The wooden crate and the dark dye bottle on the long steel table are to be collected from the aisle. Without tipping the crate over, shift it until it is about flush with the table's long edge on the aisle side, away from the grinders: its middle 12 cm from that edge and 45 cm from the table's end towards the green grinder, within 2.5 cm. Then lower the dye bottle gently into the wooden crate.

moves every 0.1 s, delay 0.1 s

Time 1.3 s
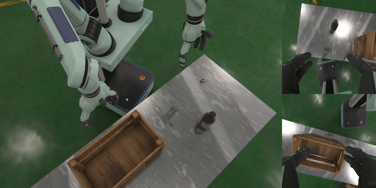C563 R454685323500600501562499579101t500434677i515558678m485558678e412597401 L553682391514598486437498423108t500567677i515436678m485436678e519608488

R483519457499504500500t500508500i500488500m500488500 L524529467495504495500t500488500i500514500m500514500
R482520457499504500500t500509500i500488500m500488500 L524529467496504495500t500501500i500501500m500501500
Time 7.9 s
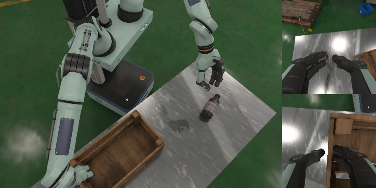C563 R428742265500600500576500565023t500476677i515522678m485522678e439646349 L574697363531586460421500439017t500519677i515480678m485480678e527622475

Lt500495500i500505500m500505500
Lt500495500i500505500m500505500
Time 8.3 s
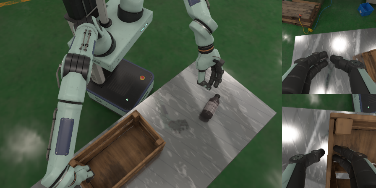C563 R428742265500600500576500565023t500476677i515522678m485522678e439646349 L574697363531586460421500439004t500513677i515487678m485486678e527622475

L502502501499496504500t500506500i500496500m500496500
L506506502498491510500t500511500i500491500m500492500
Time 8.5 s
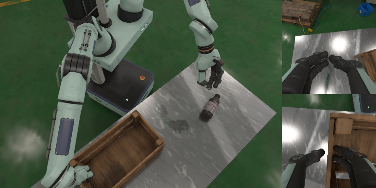C563 R428742265500600500576500565023t500476677i515522678m485522678e439646349 L574697363531586460421500439000t500511677i515489678m485488678e527622475

L510511504498488515500t500513500i500489500m500490500
L513514505498486516500t500512500i500488500m500489500
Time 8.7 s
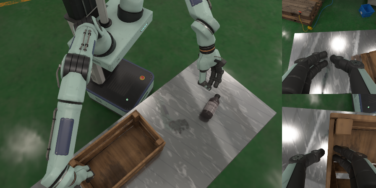C563 R428742265500600500576500565023t500476677i515522678m485522678e439646349 L574698364527588461425494434010t500516677i515485678m485484678e529623474

L514516506498486516500t500511500i500489500m500488500
L514516506498487516500t500511500i500489500m500488500
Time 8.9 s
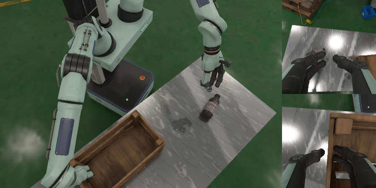C563 R428742265500600500576500565023t500476677i515522678m485522678e439646349 L577701365520590463434485427024t500524677i515478678m485478678e532627473

L514516506498487516500t500511500i500489500m500488500
L514516506498486516500t500511500i500488500m500489500
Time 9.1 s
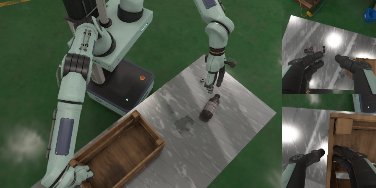C563 R428742265500600500576500565023t500476677i515522678m485522678e439646349 L580705366513592463444476421038t500531677i515471678m485471678e536631473

L514516506497486516500t500511500i500488500m500489500
L514517506497487515500t500511500i500488500m500489500
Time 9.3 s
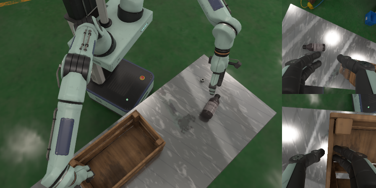C563 R428742265500600500576500565023t500476677i515522678m485522678e439646349 L583708367506593463456469416052t500538677i515464678m485464678e540635472

L514517506498487515500t500511500i500488500m500488500
L514517506498486516500t500511500i500489500m500488500
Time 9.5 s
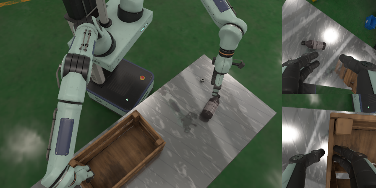C563 R428742265500600500576500565023t500476677i515522678m485522678e439646349 L586712368499592462468463413066t500545677i515457678m485457678e545639473

L514516506498486516500t500511500i500490500m500489500
L514516507498487516500i500493500
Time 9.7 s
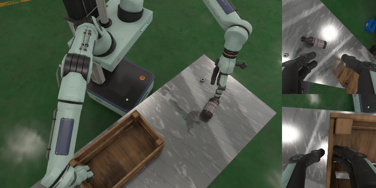C563 R428742265500600500576500565023t500476677i515522678m485522678e439646349 L588716369492591460483459410080t500552677i515449678m485450678e548644473

L513517507497487516500
L513517506497486516500
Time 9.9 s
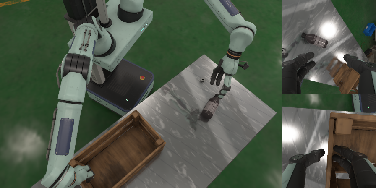C563 R428742265500600500576500565023t500476677i515522678m485522678e439646349 L591719371485590458497457410091t500558677i515444678m485444678e552649473

L513518506498486515500
L513519506498487515500
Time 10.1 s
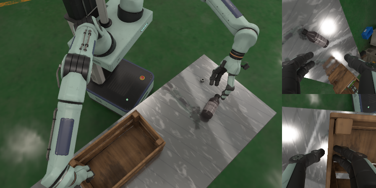C563 R428742265500600500576500565023t500476677i515522678m485522678e439646348 L594723372479587455512456411094t500559677i515443678m485443678e556654475

L512518506498487516500
L511519505498486516500
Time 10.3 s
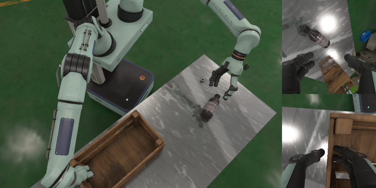C563 R428742265500600500576500565023t500476677i515522678m485522678e439646349 L597727373474584451526457413094t500559677i515443678m485443678e559659475

L509520505497486515500
L509520505497486515500
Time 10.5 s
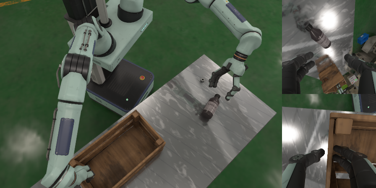C563 R428742265500600500576500565023t500476677i515522678m485522678e439646348 L599731374470580448540461417094t500559677i515443678m485443678e562664477

L508520505498486516500
L507521504498487516500
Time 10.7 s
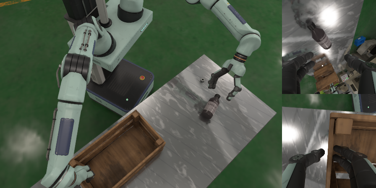C563 R428742265500600500576500565023t500476677i515522678m485522678e439646348 L601735375467575443552464423094t500559677i515443678m485443678e565668479

L506522503497487515500
L505522503497486515500
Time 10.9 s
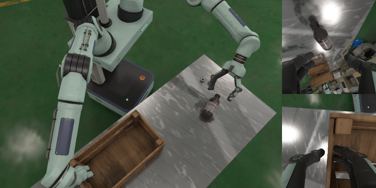C563 R428742265500600500576500565023t500476677i515522678m485522678e439646349 L602739375464570439564471429094t500559677i515443678m485443678e567673481

L503519502498486516500
L501516502498486516500
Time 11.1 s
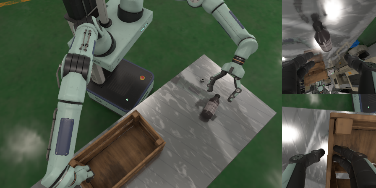C563 R428742265500600500576500565023t500476677i515522678m485522678e439646348 L603744376463564433574478437094t500559677i515443678m485443678e570676484

L500510501498490511500
hold
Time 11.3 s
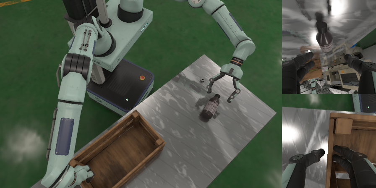C563 R428742265500600500576500565023t500476677i515522678m485522678e439646348 L603748376462559429582487445094t500559677i515443678m485443678e571679486

L500500500500499501500
hold
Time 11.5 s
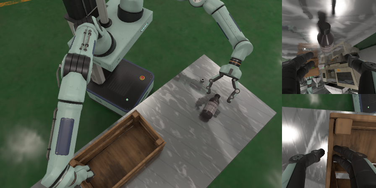C563 R428742265500600500576500565023t500476677i515522678m485522678e439646349 L604749376463557427585490448094t500559677i515443678m485443678e572679488

Lt500499500
L499510498t500496500i500504500m500504500
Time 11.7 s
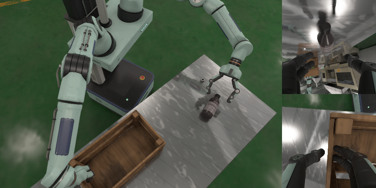C563 R428742265500600500576500565023t500476677i515522678m485522678e439646348 L603749376463557427585490449094t500559677i515443678m485443678e572679488

L497525495t500497500i500502500m500502500e500522495
L496535492t500491500i500507500m500507500
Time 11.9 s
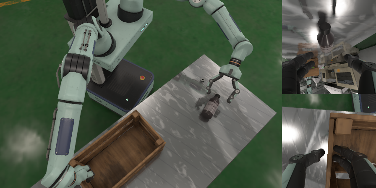C563 R428742265500600500576500565023t500476677i515522678m485522678e439646349 L603750376463557427585490449092t500558677i515443678m485443678e572680487

L496535492t500499500i500502500m500502500
L496528493t500497500i500503500m500503500
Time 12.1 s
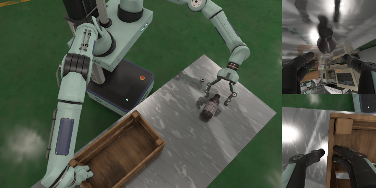C563 R428742265500600500576500565023t500476677i515522678m485522678e439646349 L603756374462557427585490448089t500556677i515445678m485445678e572687485

L497521495t500501500i500499500m500499500
L499513497m500499500
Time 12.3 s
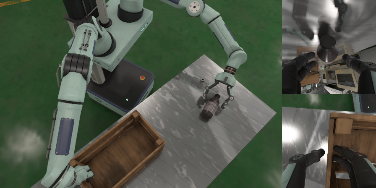C563 R428742265500600500576500565023t500476677i515522678m485522678e439646349 L601764372462557427585490448083t500553677i515448678m485448678e570693483

hold
hold
